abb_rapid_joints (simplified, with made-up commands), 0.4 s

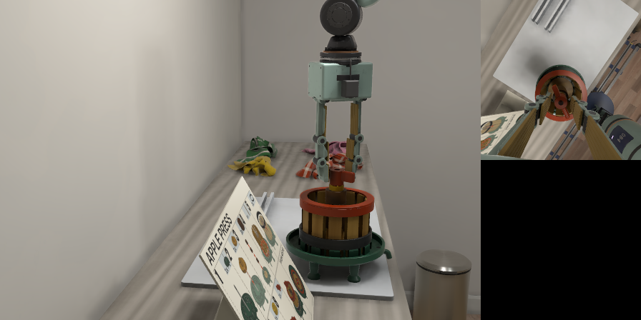R joints 7 19 120 0 42 58, 622 -78 246, 0 0 -100, -91 -42 0, 52. Torso joints 157. Base. Camera 638 1205 558, 15 -96 -22, -99 -16 -1
MoveAbsJ [7.3,18.8,119.7,-0.4,41.6,58.0], v10, fine, tool0;
g_MoveTo 52.3;
Set_torso [157.5];
Set_base [0.0,0.0,0.0];

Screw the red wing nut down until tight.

g_MoveTo 22.3;
Set_base [0.0,0.1,0.0];
